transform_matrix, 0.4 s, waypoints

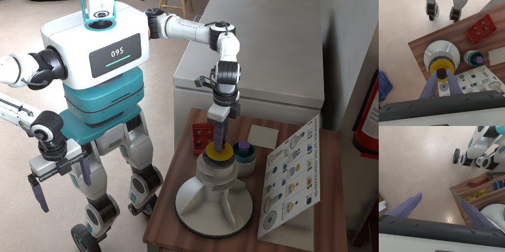R 357 -362 978, 0 0 -100, 0 100 0, 128. L 558 68 1040, 0 0 -100, -33 94 0, 30. Base. Camera 1111 -635 1881, -53 54 -66, 70 71 2
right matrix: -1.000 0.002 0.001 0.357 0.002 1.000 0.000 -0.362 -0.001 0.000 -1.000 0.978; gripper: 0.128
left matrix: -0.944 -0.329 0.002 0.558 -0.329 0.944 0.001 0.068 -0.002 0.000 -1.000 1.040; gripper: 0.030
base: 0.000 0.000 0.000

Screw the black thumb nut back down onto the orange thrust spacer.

left matrix: -0.989 -0.150 0.002 0.557 -0.150 0.989 0.000 0.068 -0.002 0.000 -1.000 1.040; gripper: 0.000
